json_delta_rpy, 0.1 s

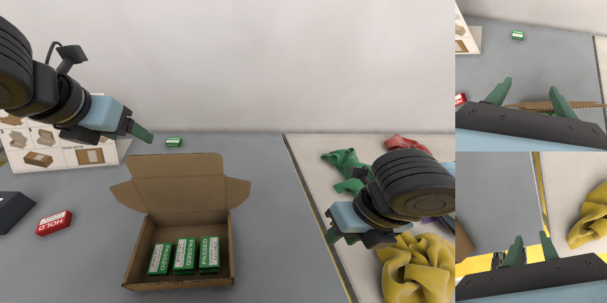R 333 -254 131, 0 0 -100, 0 -100 0, 35. L 479 214 311, 55 -9 -83, -16 -99 1, 77. Base. Head 0 42. Camera 198 0 517, 74 0 -67, 0 -100 0

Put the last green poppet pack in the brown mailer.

{"left": {"position": {"x": 6.7, "y": 15.5, "z": -14.2}, "rotation": {"roll": 0.2, "pitch": 2.9, "yaw": 3.4}}}
